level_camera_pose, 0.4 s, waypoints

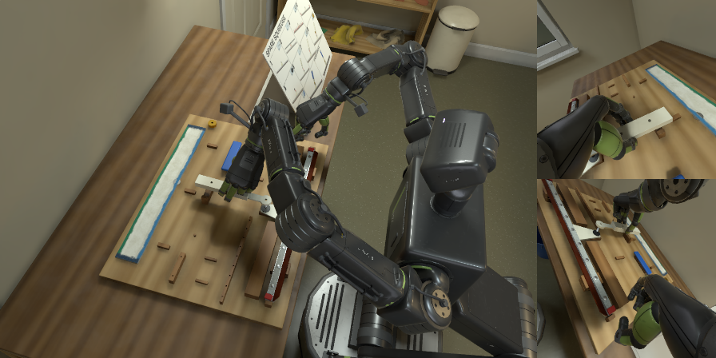R 146 879 818, 0 100 0, -95 0 -30, 18, tips 17 23 106, 17 70 107, 6 43 74, -10 40 66, -21 39 60. L -68 864 631, -29 95 9, 29 0 96, 23, tips 15 -27 124, 24 -65 126, 7 -65 125, -10 -43 56, -22 -42 51. Base. Camera 945, 3 79 61, 100 -4 0
R537720454500600500405500470018t500500500i500500500m500500500r500500500l500500500 L483716408471595509529500596023t500500500i500500500m500500500r500500500l500500500 B500500500

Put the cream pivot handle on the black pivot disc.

R537719454500600500405500470019i501500501m500500499 L483716407471595509529500596008t502478494i498511497m499511496l501501500
